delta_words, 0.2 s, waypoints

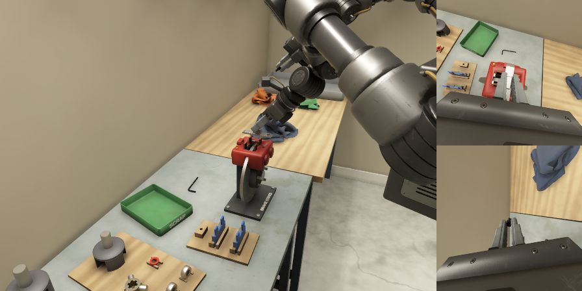R 228 276 1153, -54 66 52, 73 68 -10, 11. L 110 398 883, -61 74 29, 43 0 90, 11. Base. Camera 687, -1 46 89, 100 3 0

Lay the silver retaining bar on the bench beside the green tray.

R right 0 close 11 L left 8 up 2 away 3 cw 1 close 11 B500500500
